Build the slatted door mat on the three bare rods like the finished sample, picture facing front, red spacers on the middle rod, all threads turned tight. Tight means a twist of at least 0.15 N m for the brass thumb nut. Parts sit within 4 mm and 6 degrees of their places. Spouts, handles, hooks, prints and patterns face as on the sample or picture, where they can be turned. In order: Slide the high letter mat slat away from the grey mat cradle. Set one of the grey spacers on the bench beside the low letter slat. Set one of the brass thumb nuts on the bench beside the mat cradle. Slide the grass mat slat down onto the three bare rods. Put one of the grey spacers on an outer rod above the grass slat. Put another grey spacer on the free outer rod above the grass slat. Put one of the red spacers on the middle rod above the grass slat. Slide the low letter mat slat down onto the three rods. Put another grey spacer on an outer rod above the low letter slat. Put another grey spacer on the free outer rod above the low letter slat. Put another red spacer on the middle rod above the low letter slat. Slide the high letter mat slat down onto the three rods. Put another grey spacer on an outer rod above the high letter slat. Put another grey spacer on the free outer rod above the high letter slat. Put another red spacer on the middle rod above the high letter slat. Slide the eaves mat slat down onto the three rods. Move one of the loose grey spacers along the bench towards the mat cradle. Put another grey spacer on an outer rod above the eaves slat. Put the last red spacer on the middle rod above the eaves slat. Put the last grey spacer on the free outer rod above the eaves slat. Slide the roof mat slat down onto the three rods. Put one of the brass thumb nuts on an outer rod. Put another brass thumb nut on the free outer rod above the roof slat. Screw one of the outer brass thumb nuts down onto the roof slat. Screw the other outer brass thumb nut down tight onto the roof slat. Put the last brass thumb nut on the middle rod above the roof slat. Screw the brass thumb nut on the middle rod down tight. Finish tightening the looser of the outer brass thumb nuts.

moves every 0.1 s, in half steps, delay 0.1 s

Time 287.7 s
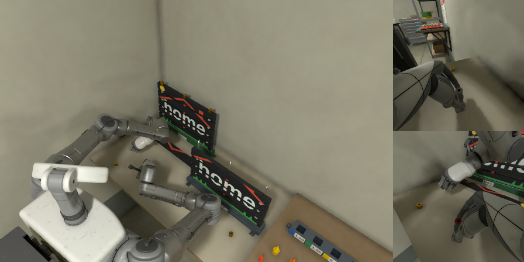C543 R437801493452587514528500596005t517536622i519566623m507548572r489545564e526747406 L424802540461587532563499578006t517466622i518435624m507453572r489455564e403718495

R554410457500484500500t500503500m500500501e572414473 L546422430500450500500t500495499i501505498m500500499e539444489
R554410459500484500500t500504499e569408468 L544422431500450500500t500495499r500500499e531446491
R552410459498484500500t500504499i501496498m500500499r500501499 L543422429498450500500t500495499m500499498r500500498e519452492
R554410459498484500500t500505499i501495498m500500498r500501498 L544422431498450500500t500495499e505460495
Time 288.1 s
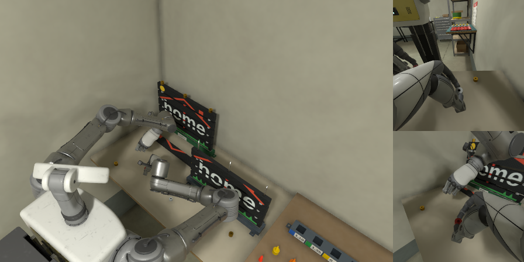C543 R449782485451587509518499598005t517536622i518566624m507548573r489545565e541729399 L433786526453586517533499595005t517465622i519435624m507453571r489455564e407705494

R554408459498482500500t500505499 L544422431498450500500t500495498e497460497
R554408459500482500500t500505499m500500498 L542422431498448500500e487460499
R552408459500484500500t500505498r500500499 L544424434498448498500
R554410457498484500500 L550426439498448498500
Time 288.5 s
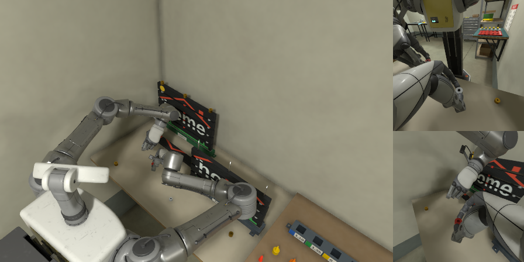C543 R460764477450587504506499600004t517536622i519566623m507548570r489546563e551708388 L442771511450586500498499600005t517465622i519435624m507452570r489455562e403694494

R554410459498482500500t500504499 L561432451498450498500
R555412461500484500500 L574442467498450500500
R564420465500484500500 L587448478500450500500e525514494
R576438472498484500500 L595452486500450498500e528532498
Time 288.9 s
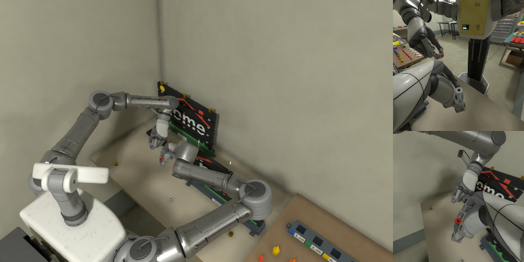C543 R471746468450587498495499600005t517536622i519566623m507548570r489546562e555686374 L456757502453586482463499593005t517465622i519435624m507452570r489455562e404691493

R586454482498484498500t500505498m500501500 L596454490500448498500e530534497
R596470488500484498500t500505498 L597456492500448498500e536528494
R605480490500484500500t500505498 L597454492500450498500e536518488
R608486490500482500500t500504499 L599454492500450498500e538514485
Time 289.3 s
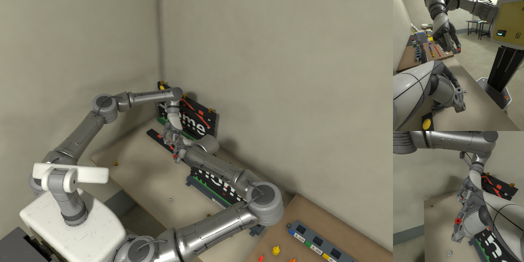C543 R490738465451587492484500599005t517536622i519566623m507548570r489546562e557681363 L477748500462586467433500574005t517465622i519435624m507452570r489455562e410695492

R608488490498482500500 L598456490500448500500e536510486
R609486493498484500500t500504499 L596456490500448498500e534502486
R607486494500484498500t500504499 L592456491500450498500e535492482
R607488494500484498500t500504499 L587456492502454498500
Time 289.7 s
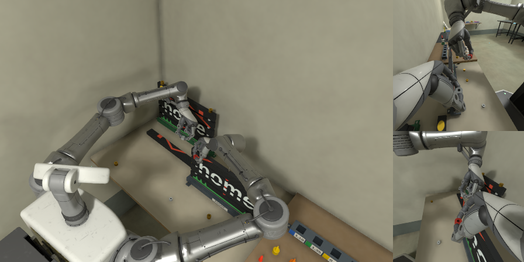C543 R513735463451586486472500596005t517536622i519566623m507548570r489546562e560689359 L498738498476586455411500547005t517465622i519435624m507452570r489455562e416694489

R607490494500484498500t500504499 L572464492502462498500
R607490494500484498500t500504499 L552474492502472498500
R603490495498484498500t500504499 L528486498500482498500t500496499m500500499
R596490497498486498500t500505499 L508494500t500497499
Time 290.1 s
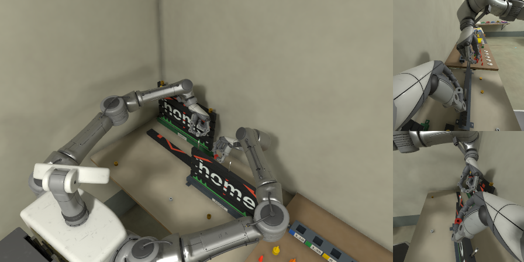C543 R539733461454586480460499592005t517536622i519566623m507548570r489546562e560694363 L513732496488586451403499523005t517465622i519435624m507452570r489455562e419691486

R580492498498488498500t500505499e483506553 L498498500t499498500i500503499m500500501r500500501
R557496497500492498500t500505498 Lm500501502r500500502
R532496497500494498500t500504498 Lt500497500m500501503
Rt499504499i500496499 Lt500497499
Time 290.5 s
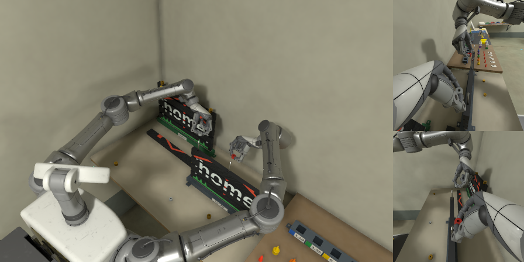C543 R552732461455586478454499589005t517536622i519566623m507548570r489546562e559695369 L514732497489586451403500522006t517466622i518435624m507452571r489455564e419691487

Rt499502499i500497499m500499501r500500501
Rt499502499m500499502r500500502 L495498497
Rt499503499m500499503r500499502
Rt499503500r500499502
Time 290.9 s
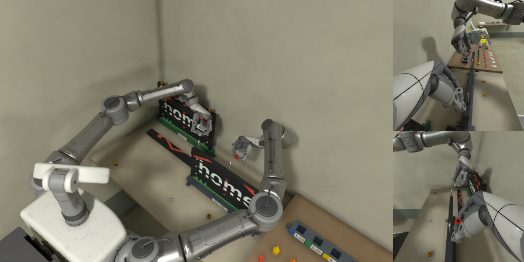C543 R553732461455586477453500588005t517535622i518566624m507547571r489545563e558695370 L514731496489586451403500522006t517466622i518435624m507453572r489455564e419691487

Rt499503500 Lt500497500m500500501r500501501
Rt499503499
Rt499503499
Rt499503499m500500501
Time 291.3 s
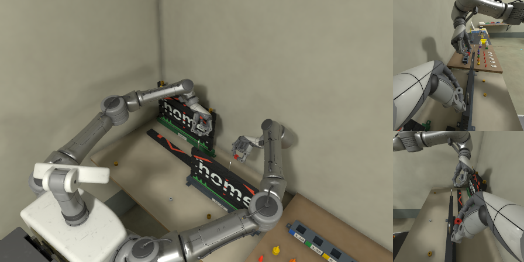C543 R553732461456587477453500588005t517536622i518566624m507547573r489545565e558695370 L514732496489586451403500522006t517466623i518435624m507453573r489456565e419691487

Rt499503499
R494498501t499503499 L491498498
Rt499503499
R494496499t499503499
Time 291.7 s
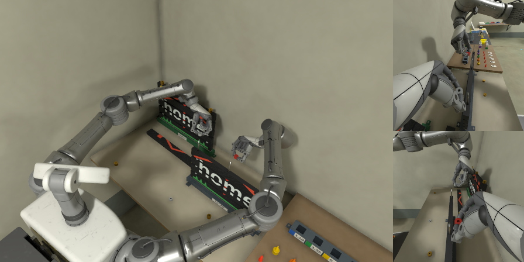C543 R552732461456586477453500588005t517536622i518566624m507547574r489545565e558695370 L513732496489586451403500522006t517466623i518435624m507453573r489456565e418691487

Rt499503499
Rt499503499 Lt500497499
R496498499t499503499
R491500496t499503499
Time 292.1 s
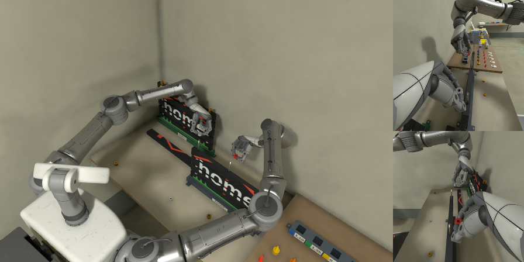C543 R552732461456587477453500588005t517536622i518566624m507547574r489545565e558695370 L513732496489586451403500522006t517466623i518435624m507453573r489456565e418691487

R484500493t499503499
R479502490t499503499
R475502487t499503499 Lt500497499
R475504487t499503499
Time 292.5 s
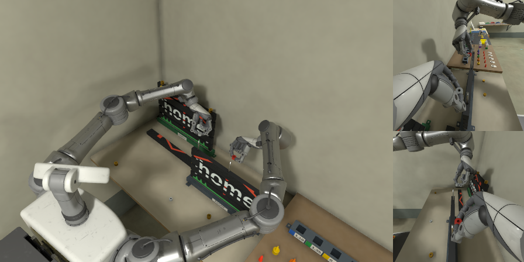C543 R549732459456587477453500588005t517536622i518566624m507547574r489545565e559695367 L513732496489586451403500522006t517466622i518435624m507453573r489456565e418691487

R477506491t499503499
R487508495t499503499 Lt499497499
R493508497t499503499 L496500499t499497499
R496508499t499503499 Lt499497499
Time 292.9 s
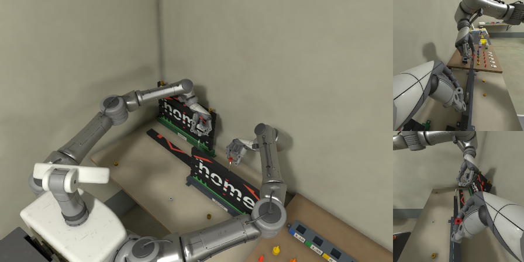C543 R546734458456587477453500588005t517536622i518566624m507547574r489545565e560696365 L513732496489586451403500522006t517466622i518435624m507453573r489456565e418691487

R496508499t499503499 Lt499497499
R496506499t499503499 Lt499497499
Rt499503499 Lt499497499
R498502498t499503500 Lt499497499
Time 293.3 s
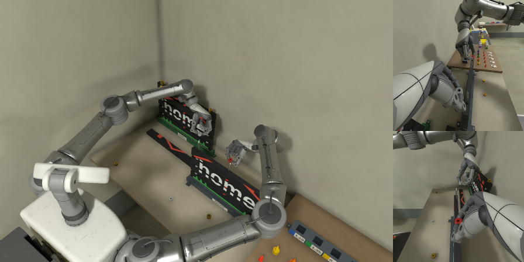C543 R546736458456587477453500588004t517536622i518566623m507547574r489545565e560697364 L513732496489586451403500522006t517466622i518435624m507453573r489456565e418691487

Rt499503500 Lt499497499
Rt499503500 Lt499497499
Rt499503499 Lt499497499
Rt499503499 Lt499497499
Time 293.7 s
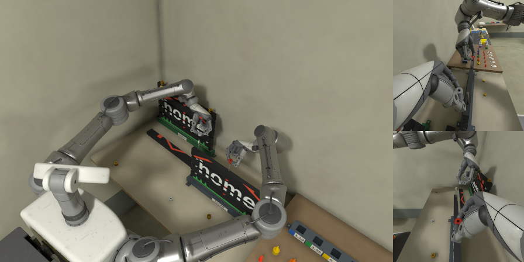C543 R547736458456586477453500588005t517536622i518566623m507547574r489545565e560697364 L514732496489586451403500522006t517466622i518435624m507453573r489456565e418691487

Rt499503499 L492498494t499497499
Rt499503499 L493500487t499497499
Rt499503499 L492502481t499497499
Rt499503499 L492502475t499497500
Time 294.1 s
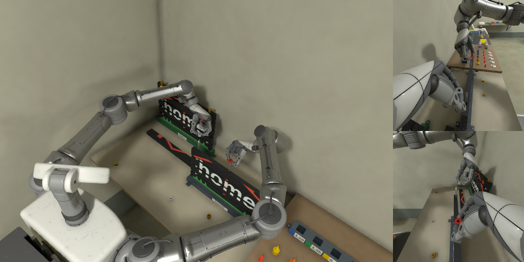C543 R546736458456587477453500588005t517536622i518566623m507547574r489545565e560697364 L513732494489586451403500522006t517466622i518435624m507453573r489456565e416690488

Rt499503499 L492504475t499497500
R496498499t499503499 L493506479t499497499
Rt499503499 L493506487500498500500t499497499
Rt499503499 L494508493t499497499
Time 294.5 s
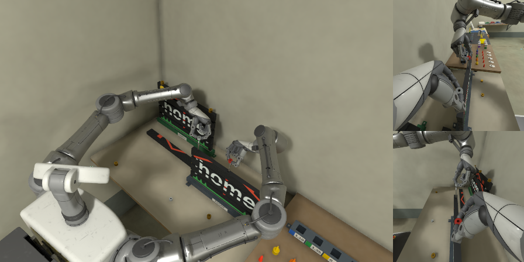C543 R546736458456587477453500588005t517535622i518566623m507547574r489545565e560697364 L512734490489586451402500522006t517466622i518435624m507453573r489456565e413690490

Rt499503499 L495508497t499497499
Rt499503499 L496508499t499497499
Rt499503499 L498506498t499497499
Rt499503499 L496504499t499497499e513502495
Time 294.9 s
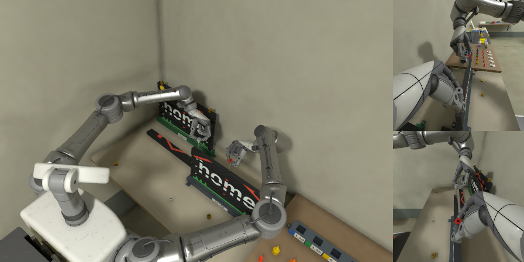C543 R546736458456587477453500588005t517535622i518566623m507547574r489545565e560697364 L512736490489586451402500522006t517466622i518435624m507453573r489456565e412691490

Rt499503499 Lt499497499
Rt499503499 L496498499t499497499
Rt499503499 Lt499497499
Rt499503499 Lt499497499
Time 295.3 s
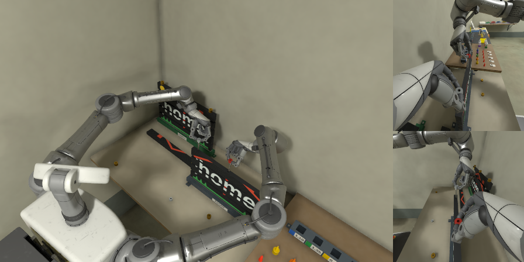C543 R546736458456587477453500588005t517535622i518566623m507547574r489545565e560697364 L512736490489586451402500522006t517466622i518435624m507453573r489456565e413691490

Rt499503499 Lt499497499
R496500499t499503499 L496500499t499497499
R496502499t499503499 L496502499t499497499
R496504499t499503499 L496504499t499497500
R496506499t499503499 L496506499t499497500
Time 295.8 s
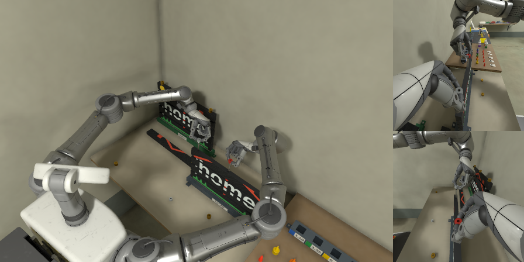C543 R546737458456587477453500588005t517535622i518566623m507547574r489545565e561698364 L512737490489586451402500522006t517466622i518435624m507453573r489456565e413691490

R496508499t499503499 L495510497t499497499
R496510499t499503499 L495510497t499497499
R496516499t499503499e498506511 L496516499t499497499
R496524499t499503499e498508511 L496524501t499497499
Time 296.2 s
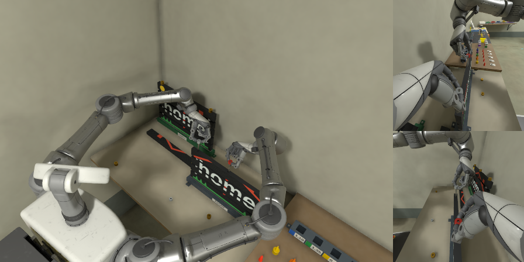C543 R546739458455586477453500588005t517535622i518566623m507547574r489545565e561699364 L512739490489586451402500522006t517466622i518435624m507453573r489456565e412692490

R496536499t499503499 L496538499t499497499
R496550499t499503499 L498548498t499497499
R496548501t499504499 L498548498t499497499
R498540498t499504499 L496540499t499497499
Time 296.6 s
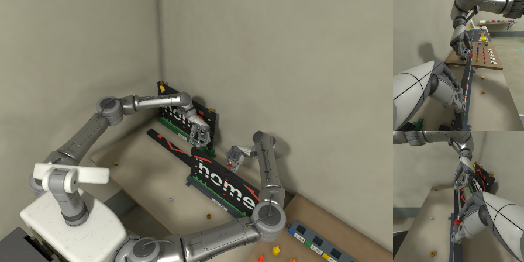C543 R546748458455586477453500588005t517535622i518565623m507547574r489545565e561703364 L512748490489586451402500522006t517466622i518435624m507453573r489456565e413698491

R496524499t499504499 L495524497t499497499
R496512499t499503499 L495512497t499497499
R496502499t499502500i500499500 Lt499499500i500502500
Rt500499500i500501500 L496500499t500501500i500499500
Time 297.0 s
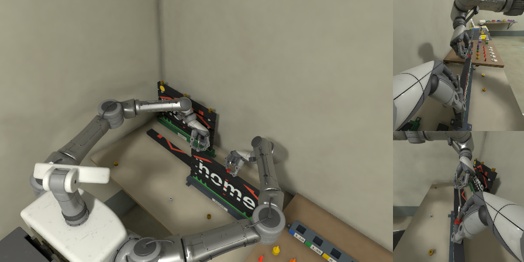C543 R546753458455586477453500588005t517535622i518565623m507547574r489545565e561705364 L512753490489586451402500522006t517466622i518435624m507453573r489456565e412700491

hold
Lt500501500
Rt500499500i500501500 Lt500501500i500499500
Rt500498500i500502500 Lt500502500i500498500
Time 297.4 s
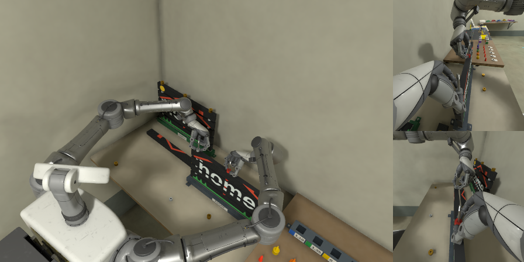C543 R546753458456587477453500588007t517534622i518566623m507547574r489545565e561705364 L512753490489586451402500522008t517467622i518434624m507453573r489456565e412700491

Rt499495500i499505500m500500501r500500501 Lt499506500i499493500m500500501r500500501
Ri499505500m500500503r500499503 Lt499507500i499493500m500500503r500501503
Rm500500505r500499505 Lt499506500m500500505r500501504
Lt499504500m500500505r500501504
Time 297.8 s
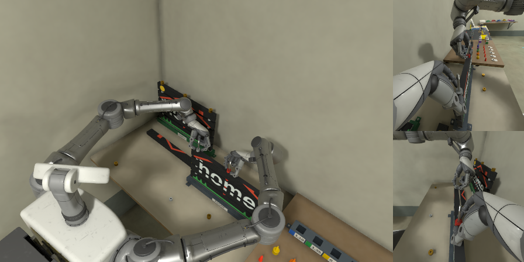C543 R546753458456587477453500588014t516530622i518572623m507547576r489544567e561705364 L512753490489586451402500522016t516472622i518427624m507453575r489456567e412700491

Ri500501500m500500503r500500503 Li500501500r500500503
Li500501500r500500502
Rr500500501 Lm500500501
Lt500500501
Lt500502501i500498500
R503496503 L497492503
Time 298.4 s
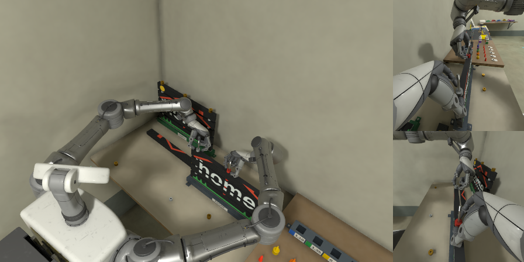C543 R546753458456587477453500588015t516529622i518573623m507547579r489544571e561705364 L512753490489586451402500522018t516474622i518427624m507453580r489457571e412700491

R512492508 L500482508e518494490
R524486515 L501468514t500501500
R535478519 L501458520t501498500
R535462517500504500500m500500501 L501460520
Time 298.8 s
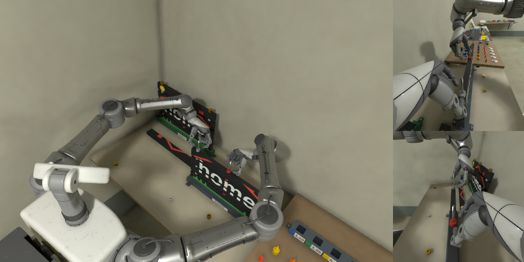C543 R552750461455586477453500588015t516529622i518573623m507547579r489544571e560705369 L513747493489586451402500522021t515476623i518425624m507453580r489457571e415698490

R527444512500506498500e485472532 L499468515
R511428502500508498500 L497482505
R493420489500510498500 L496490501
R471428470500512500500
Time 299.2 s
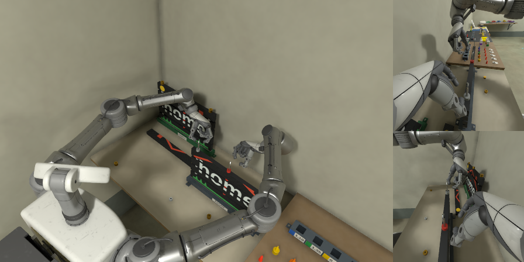C543 R555737462455587479459500591015t516529622i518573623m507547580r489544571e559698369 L513743496489586451402500522019t516474623i518425624m507453580r489457571e417696489

R453444449500512500500
R437466432500512500500e517470404
R429478422500512500500e513472394 L495498497
R425488425500512502500e507476404
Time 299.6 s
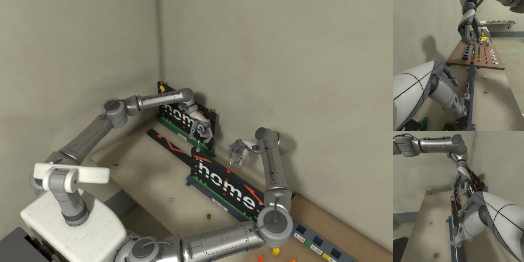C543 R544729450454587483467500594015t516529622i518573624m507547580r489544571e563691349 L514743496489586451402500522019t516474623i518425624m507453580r489457571e417696489

R425498433500512502500
R428520455500512502500
R432546481498512500500
R437570504498512500500
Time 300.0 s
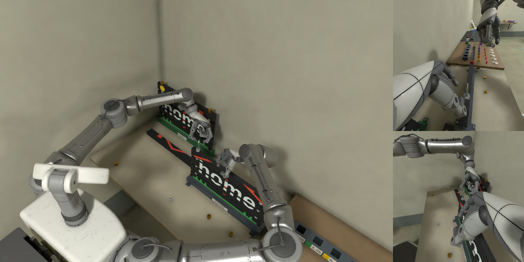C543 R530733440452587488475500597015t516529622i518573624m507547580r489544571e563688335 L513743496489586451402500522019t516474623i518425624m507453580r489457571e417696489

R441582520500512502500
R442586526500512502500e504520528
R442590526500512500500
R440590524502514498500
